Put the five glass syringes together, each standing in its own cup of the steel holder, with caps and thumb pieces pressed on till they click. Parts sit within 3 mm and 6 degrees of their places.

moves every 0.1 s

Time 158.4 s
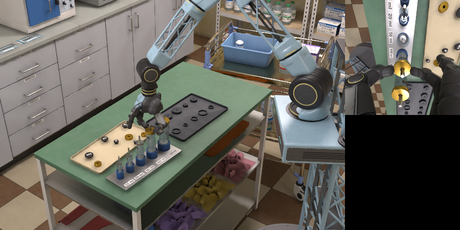C532 R475781679500600500424500566036t500469658i530595676m500528659r470595676e552627697

R501517500t500507498e491509501
R500517500e492508501
Re492508501
hold
Rt500505501i500503499m500493502r500503499
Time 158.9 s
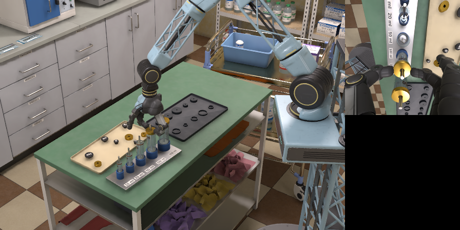C532 R475782679499600500425500566037t500468656i530595676m500528656r470595676e552628698

R500514500t500504501i500508496m500495503r500508496
R500507500i500511494r500511495
R500499499i500511494r500511494
R500493499
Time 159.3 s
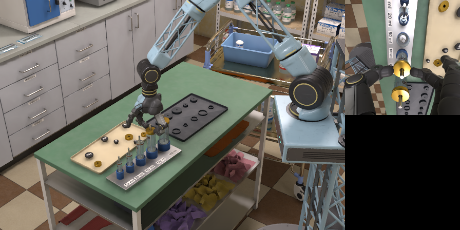C532 R475781679500600500425500566037t500467657i530605671m500527658r470605671e552627697

R500488499i500505497m500495501r500505497
R500490500t500504499i500503498m500495499
Rm500495498r500503498
R500499500i500502499
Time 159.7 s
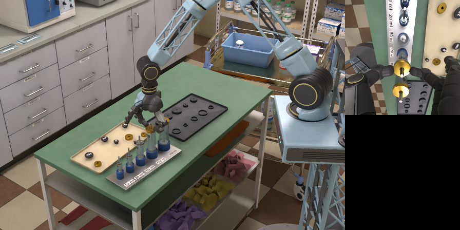C532 R475778679500600500424500566035t500468658i530610668m500527660r470610668e554626697

hold
R501500500t500503499m500496498
R501504500t500501500i500499500m500499500
R500508500t500499500i500499501m500501500r500499501
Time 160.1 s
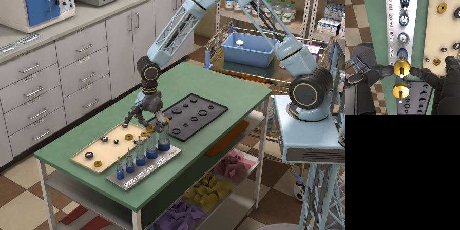C532 R475778679500600500424500566035t500468658i530611667m500527660r470611667e554626697

R500506500
Rt500498500m500502500
Rt500498500i500499500m500502500
Rt500496500m500504500
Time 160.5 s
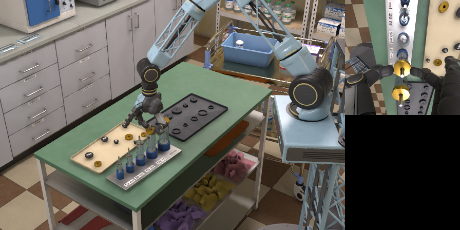C532 R475780679500600499424500566038t500467658i530610668m500528660r470610668e553627697

Rt500494502i500504497m500509501r500505497
Ri500510493m500512505r500509493
R500499500i500511492m500511505r500510492
R500499500i500509493m500503503r500505496
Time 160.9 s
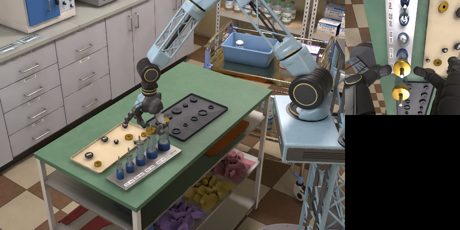C532 R475780679500600500424500566054t500462660i530618663m500539664r470616664e553627697

R500499500i500506495m500498500r500510492
hold
Rt500500501i500502498r500505496
Rr500502498
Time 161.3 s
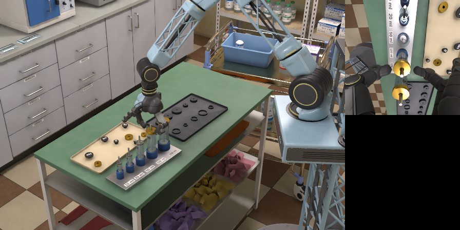C532 R475780679500600500424500566053t500461661i530623658m500537664r470623659e553627697

R500497500t500502497i500501499m500498497
R500484501500497500500t500505496m500495496r500501499e509494503
R498472503500491500500m500495497e516490506
R490480514500482500500e509500515
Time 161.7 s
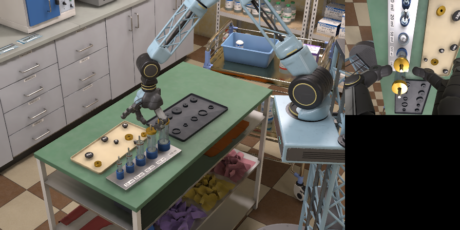C532 R475774679500600500421500561046t500464658i530624657m500533661r470624657e557624698

R481497527500474500500e497515526
R473511536500471499500t500501500e489527534
R471516540500470500500t500498502i500500501m500497499r500499501e486533536
R471518539500470500500t500502500i500495504m500493497r500496504e487536535
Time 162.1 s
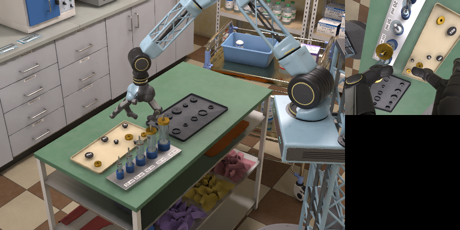C532 R465776693500600500403501523043t500465658i530625657m500531660r470625657e553634711

R472519539500470501500t500501500i500499500m500499500r500500499
R474522536500470501500i500501499m500502501r500501499
R477524532500470501500i500503497r500503497
R481529526501470501500r500503497
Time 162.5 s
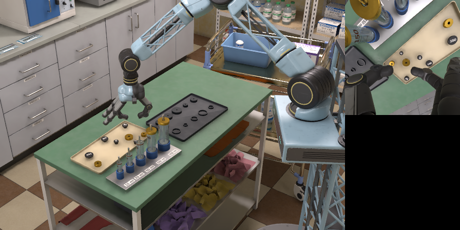C532 R455783707500600499401500483041t500466658i530620661m500530660r470621660e548651724

R484533522501470501500i500505496r500504496
R487537516501470501500i500503497e489539519
R491540512500471500500i500506494
R496538507500475500500
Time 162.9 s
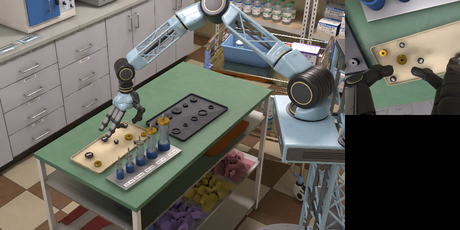C532 R448798716501600500419500442041t500466658i530619662m500531660r470621660e543668732

R498530502501481501500i500503497
R499516500501490501500
R500505500500497501500
Ri500503497
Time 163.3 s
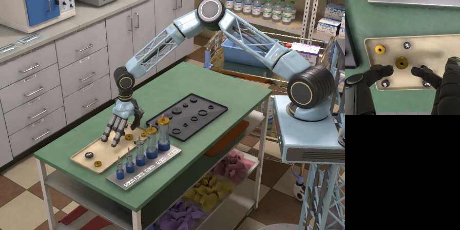C532 R447809717500600500434500425041t500466658i530617664m500531660r470621660e541674734

hold
hold
Ri500506495
R501504499
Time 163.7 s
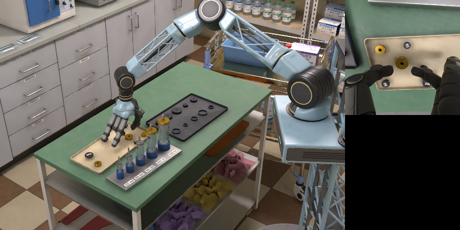C532 R447809717500600500434500425041t500466658i530616665m500531660r470621660e541674734

R501510499
R501515499i500505496
R501515500i500505496
R501511500i500505496
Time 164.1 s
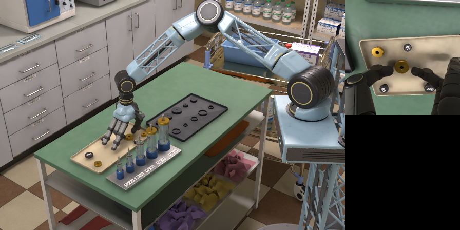C532 R448814717500600500434500425041t500466658i530621661m500531660r470621660e540677734

Ri500504496
hold
hold
Rt500504500m500496500r500503497
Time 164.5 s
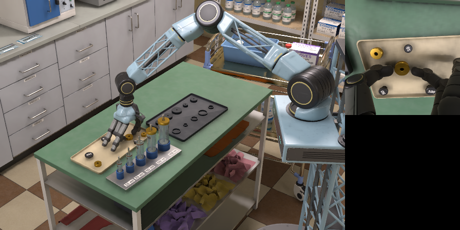C532 R448815717500600500434500425041t500466658i530624657m500531660r470621660e539677734

Rt500506500m500495500
Rm500495500
Rt500504500m500495500r500504496
Rt500503500m500495500
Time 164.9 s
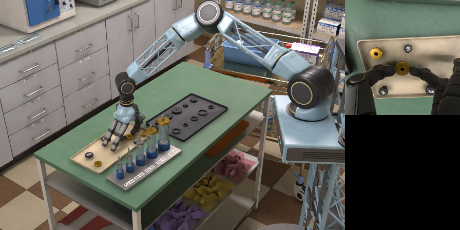C532 R448815717500600500434500425031t500471658i530625657m500526661r470620661e539677734

Rt500499500m500498499
Rt500501498i500496504m500494497r500502498
Rt500504497i500493506m500491495r500498502
Rt500505497i500493506m500491496r500494504
R500499500t500507497i500492506m500490496r500493505
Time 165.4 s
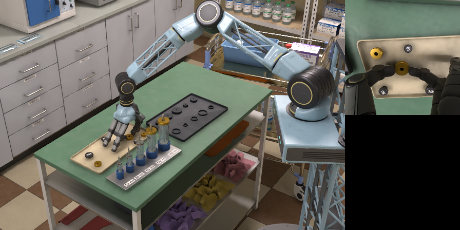C532 R448815717500600500434500425030t500471658i530619662m500524659r470617664e539677734

R500498500i500492506m500490497r500493505
R500497500t500508497i500492506r500492505e501501502
R500489499500502500500i500492505r500492505e503495501
R500475499500506500500i500492505r500493504e506484498
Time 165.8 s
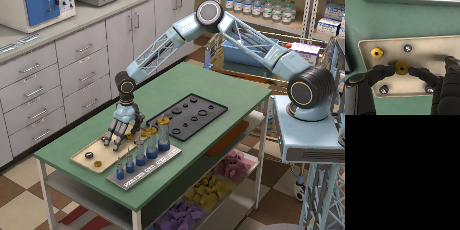C532 R448813717500600500433500426029t500471658i530610669m500524660r470607670e540676734

R502461494500512500500i500492505r500493504e509471493
R505453487500518500500i500492505r500494503e510463488
R508454477500521500500r500495503e509460483
R511459468500522499500r500496502e508460479
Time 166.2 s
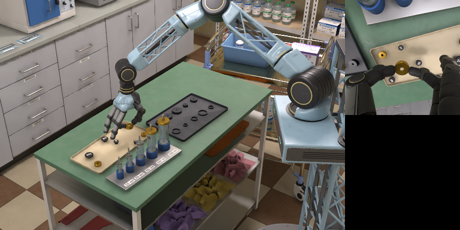C532 R449797713499600500420499440029t500471658i530602674m500524660r470600674e544661729

R514464461500522499500e507462476
R514468458500521500500
R515470457500520500500
R515470457499520499500r500498500
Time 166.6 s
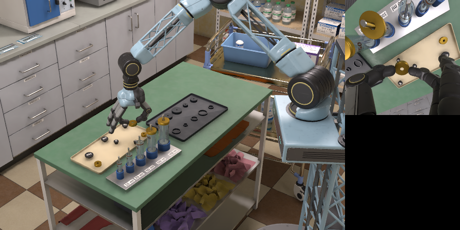C532 R456781694499600501404499473029t500471658i530599675m500524660r470597676e548645718

R515470457499520499500
R515470457499520499500e510471472
R514474460500520499500e509476474
R512483465500519499500
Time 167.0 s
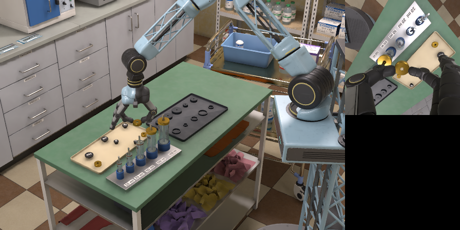C532 R461769678499600500400499499029t500471658i530599675m500524660r470595676e552632705

R509495475499515500500
R504506488499509500500
R501509498500504500500
hold
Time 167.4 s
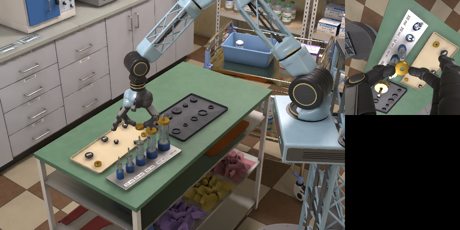C532 R465769669500600500402500519029t500471658i530599675m500524660r470595676e551629699

R500501500
hold
hold
R498510494
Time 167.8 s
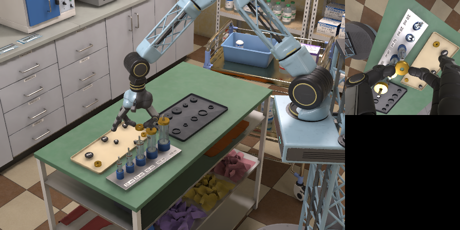C532 R465769669500600500402500519029t500471658i530599675m500524660r470595676e551629699

R498520489
R498522490
R499517496
R500514499
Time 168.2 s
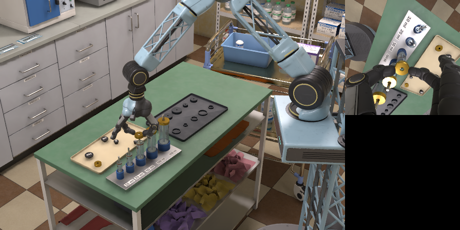C532 R464777666500600500402500519029t500471658i530599675m500524660r470595676e546633698

R500515500e493509504
R500516500
R501516501
R501515500
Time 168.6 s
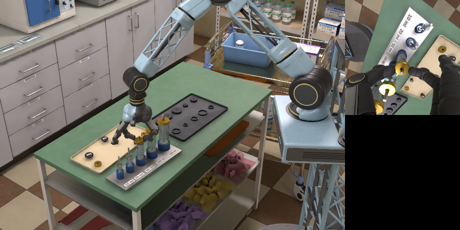C532 R464784666500600500402500519029t500471658i530599675m500524660r470595676e543637699

R500514499
R500514500
R500518500
R500517500t500507499r500499501
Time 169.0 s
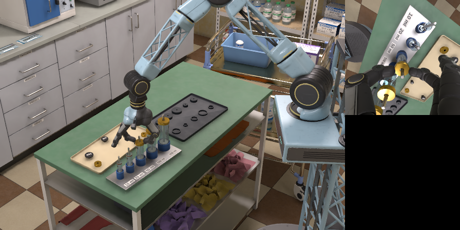C532 R464787666499600500402499519031t500470656i530599675m500524657r470595676e541638698

Rt500504501i500502499m500493501r500502499
Ri500505497m500495502r500508497
Ri500507495r500511494
R500513499i500507495r500511494
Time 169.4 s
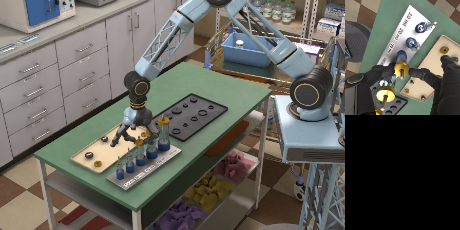C532 R464787666499600500402499519031t500470656i530603673m500524655r470602673e541639698

R501506499i500506496r500508495
R501498499
R501492499i500504498r500503498
R500488499
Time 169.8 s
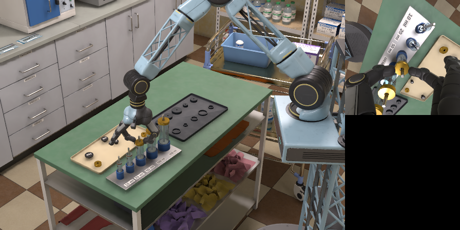C532 R464785665499600500402499519030t500471658i530610668m500524660r470610668e542637698

R500490500i500501499m500494498
Rt500504498i500498501m500492496r500499501
R500499500i500497502r500497502
Rt500505498i500495503m500491496r500495503
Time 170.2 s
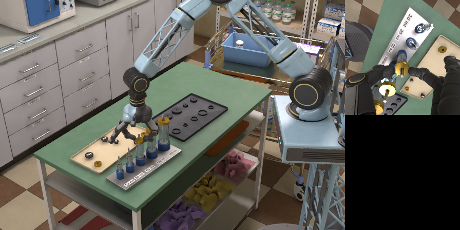C532 R464784665500600500402500519029t500471658i530609669m500524660r470609669e543636698

Ri500494504m500490495r500494504
Rt500506497i500494503r500493504
Ri500495503r500494503
R500502500t500503499i500499500m500495498r500499500
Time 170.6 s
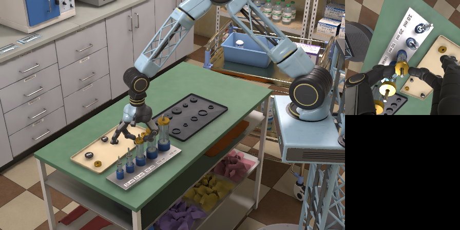C532 R464784665500600500402500519029t500471659i530602673m500523660r470601673e543636698

R500507500t500499500i500503498m500500501r500504498
R500508500i500504498m500501500
hold
Rt500498500m500502500
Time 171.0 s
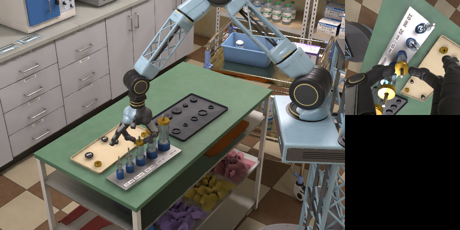C532 R464786665500600500402500519031t500470659i530606671m500524660r470606671e542637698

Rt500497500i500504497m500504500r500505497
Rt500495499i500511492m500507500r500511492
Rt500495499i500514490m500508500r500514490
Ri500512491r500513491
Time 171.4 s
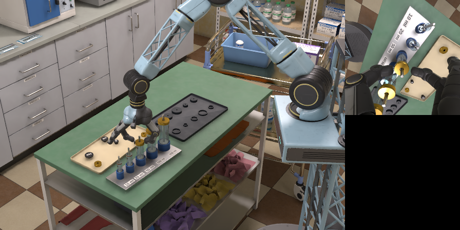C532 R464786665500600500402500519043t500466658i530617663m500531660r470617663e542637698

Rt500498500i500509493r500509493
hold
hold
R499483500500499500500i500502498m500498500r500503497e507495505
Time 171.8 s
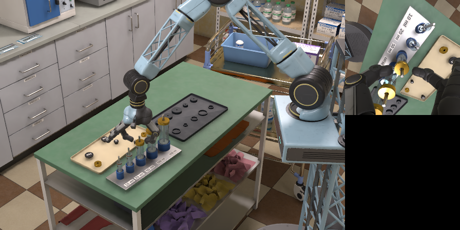C532 R464785665500600500402500519046t500464658i530624658m500533660r470621660e542637698

R495470500500498500500t500503500i500501499m500495500r500503497
R479477501500495500500
R460495501500492499500t500503500m500496500
R449508501500492499500t500504500
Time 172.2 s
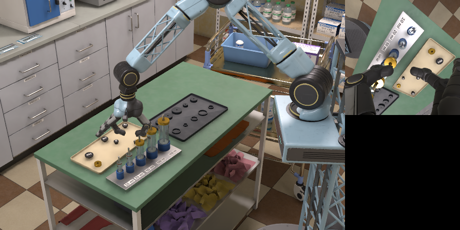C532 R455777666500600500401500512039t500467658i530624657m500529660r470621660e541639699

R448512502500492500500i500499501m500497499r500503497e469539501
R450513501500492501500t500501500i500501500m500499500r500504497
R450518501500492501500m500499500
R454526500500491501500t500503499i500496503m500495499r500501499
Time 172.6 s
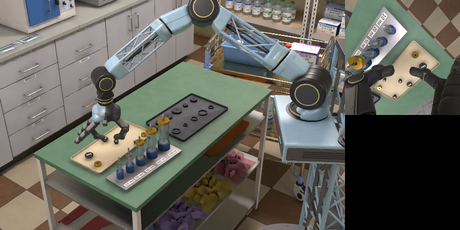C532 R430785667501600500400501498035t500469658i530625657m500527660r470623658e528657698

R460533501500490501500t500502500i500499501m500501500r500502498
R469540501500490501500t500501500i500502498e476547494
R477545501500491501500m500503501e481544496
R487542500501492502500i500503497e487534498
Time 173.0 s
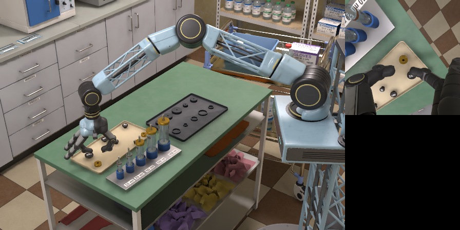C532 R418802667501600499401501484034t500470658i530623659m500527660r470625657e517677695

R494533500501494502500i500503497
R499518500
R500506500
hold
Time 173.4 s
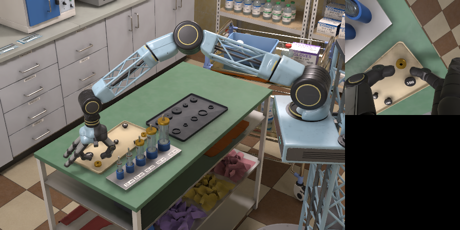C532 R417809667500600500402500480034t500470658i530622659m500527660r470625657e515684695

hold
R501507501
R502514502
R502517501
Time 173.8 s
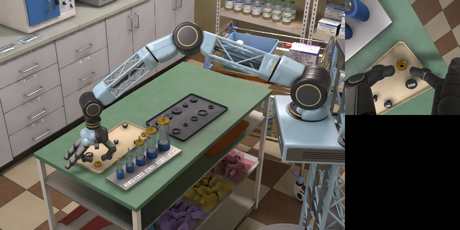C532 R418812668500600500402500480034t500470658i530622659m500527660r470625657e514685695

R501514500
R501508500
hold
hold
hold
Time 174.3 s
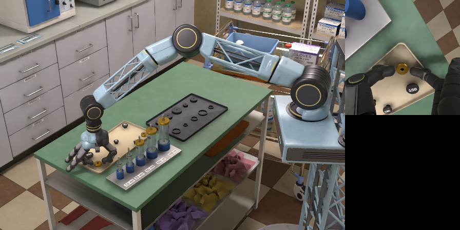C532 R418815668500600500402500480034t500470658i530622659m500527660r470625657e514687695

Rt500502500i500503498m500498500
Rt500505500m500495500
Rm500495500
Rt500504500m500495500
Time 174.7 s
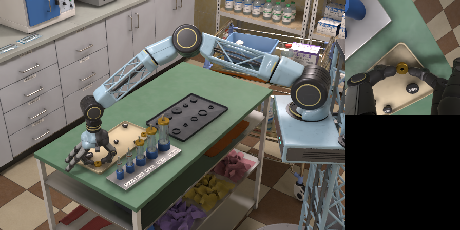C532 R418815668500600500402500480026t500474658i530624657m500523660r470625657e514687695

Rt500503500m500495500
Rm500495500
Rt500500499i500499501m500497498r500498501
Rt500502498i500494505m500493496r500493506
R500500500t500505496i500493506m500490494r500493506
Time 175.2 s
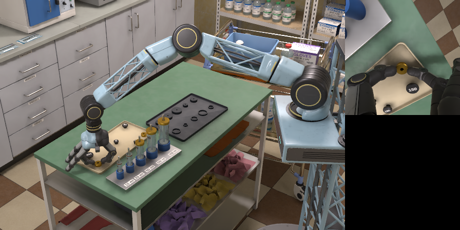C532 R418815668500600500402500480023t500474658i530623658m500521660r470622659e514687695

Ri500492506m500491496r500492506
R500498500t500508497i500492506m500490496r500492506
R500497500i500492506r500492506
R500494500i500492505r500492505
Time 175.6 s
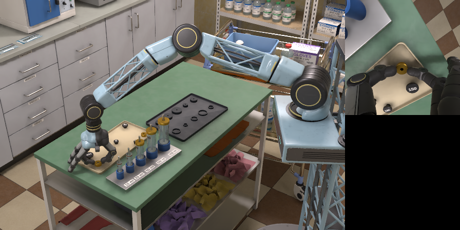C532 R418815668500600500402500480023t500474658i530613666m500521660r470613666e514687695

R501483500500504500500i500492505m500489495r500492505
R502468499500509500500i500492505r500492505
R509457497500516500500i500492505r500492505e512466501
R517453494500521500500i500492505r500492504
